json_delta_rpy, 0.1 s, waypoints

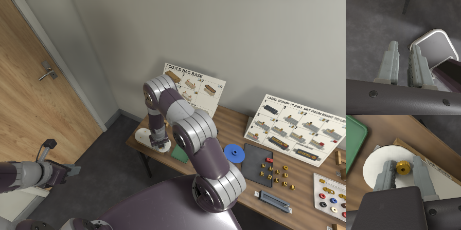R 402 -114 60, 0 0 -100, 7 100 0, 29. L 331 245 294, 30 -27 -92, -67 -74 -1, 18. Base. Head -23 53. Camera 11 -28 885, 56 -24 -80, -39 -92 0

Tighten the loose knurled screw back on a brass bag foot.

{"right": {"position": {"x": -0.7, "y": -0.3, "z": 0.1}, "rotation": {"roll": 0.1, "pitch": -0.1, "yaw": -0.5}}, "left": {"position": {"x": 0.2, "y": -0.6, "z": 0.1}, "rotation": {"roll": -0.3, "pitch": -0.1, "yaw": 0.4}}, "base": {"forward": 0.0, "left": 0.7, "turn_left": 0.0}, "head": {"pan": 0.4, "tilt": -0.1}}
